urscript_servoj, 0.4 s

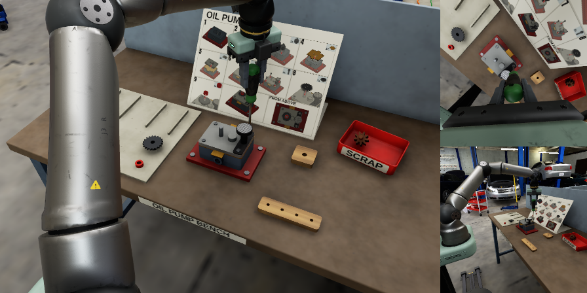R joints -36 48 -61 77 42 78 102, 637 29 248, 1 0 -100, 81 -59 0, 33. Torso joints 587. Camera -47 -217 741, 64 31 -70, 43 -90 -1
servoj([-0.6349, 0.8417, -1.0582, 1.3396, 0.7319, 1.3630, 1.7857])
rq_move(179)
set_torso([0.587])

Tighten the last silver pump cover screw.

servoj([-0.6053, 0.8024, -0.9867, 1.3279, 0.6660, 1.3488, 1.5165])
rq_move(253)
